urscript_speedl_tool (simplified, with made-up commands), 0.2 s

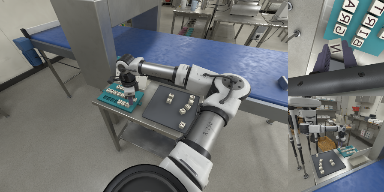R -71 486 438, 0 100 0, -14 0 99, 25. Base. Head 2 46. Camera 559, 0 72 70, 100 0 0

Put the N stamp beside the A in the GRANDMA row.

speedl(in_tool([0.214, 0.126, 0.002, -0.01, 0.01, 1.40]), a=5)
rq_move(255)
set_base([0.000, 0.000, 0.00])
set_head([0.00, 0.00])
